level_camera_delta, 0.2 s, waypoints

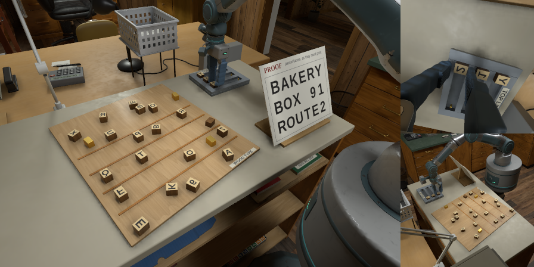R 65 469 870, 1 100 -2, -55 3 84, 34. Base. Camera 514, 2 66 75, 100 -3 0

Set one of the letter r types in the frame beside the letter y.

R478478486500499500500 B500500500
